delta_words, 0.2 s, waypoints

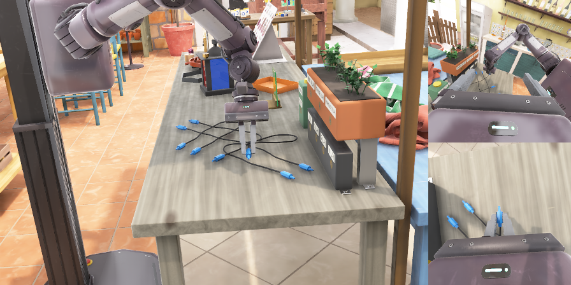R 52 476 1171, -2 90 -44, -100 0 5, 13. L -43 107 1615, 15 19 -97, -97 -18 -18, 110. Base. Camera 1342, -3 36 93, 100 8 0

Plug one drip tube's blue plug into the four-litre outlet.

R right 10 up 1 near 11 tipaway 1 ccw 9 close 13 L left 1 near 1 tipaway 0 B500500500
